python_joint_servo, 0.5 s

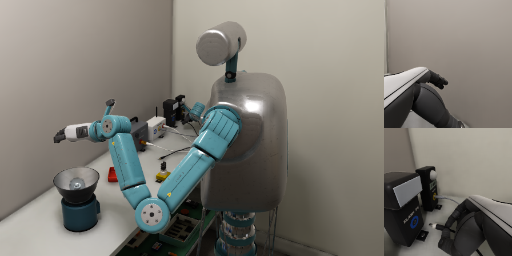R joints -10 25 29 108 -11 -67 110, 373 -621 36, 63 -21 -75, -32 -95 0, 0, tips 17 35 107, 19 54 108, 6 45 63. L joints 38 41 -11 129 38 -76 92, 546 212 314, 45 -70 -55, -84 -54 -1, 96, tips 15 12 123, 21 -106 124, 4 -106 125. Torso joints 287. Base. Camera -64 1269 878, 19 -89 -41, -97 -22 4
right.servo_j([-0.171, 0.436, 0.509, 1.879, -0.195, -1.167, 1.926])
right.gripper.move(0.000)
right.move_thumb(0.017, 0.035, 0.107)
right.move_index(0.019, 0.054, 0.108)
right.move_middle(0.006, 0.045, 0.063)
left.servo_j([0.659, 0.720, -0.194, 2.258, 0.656, -1.335, 1.600])
left.gripper.move(0.096)
left.move_thumb(0.015, 0.012, 0.123)
left.move_index(0.021, -0.106, 0.124)
left.move_middle(0.004, -0.106, 0.125)
torso.move(0.287)
base.move(0.000, 0.000, 0.000)

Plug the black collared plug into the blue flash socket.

right.servo_j([-0.148, 0.475, 0.494, 1.837, -0.147, -1.124, 1.891])
right.move_thumb(0.019, 0.045, 0.102)
right.move_index(0.021, 0.045, 0.102)
left.servo_j([0.660, 0.720, -0.194, 2.258, 0.656, -1.336, 1.601])
